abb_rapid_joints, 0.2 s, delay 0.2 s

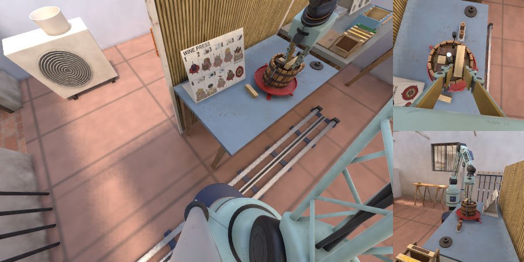R joints -15 31 105 -31 28 63, 864 132 975, 37 -15 -92, -39 -92 0, 38. Torso joints 37. Base. Head 31 64. Camera 34 242 1445, 38 23 -90, 51 -86 0
MoveAbsJ [-14.5,31.4,105.1,-30.8,27.9,63.2], vmax, fine, tool0;
g_MoveTo 37.8;
Set_torso [37.0];
Set_base [0.0,0.0,0.0];
Set_head [30.9,63.8];

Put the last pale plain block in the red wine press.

MoveAbsJ [-19.9,27.7,106.4,-31.3,33.3,71.4], vmax, fine, tool0;
g_MoveTo 77.8;
Set_base [-0.1,0.1,0.0];
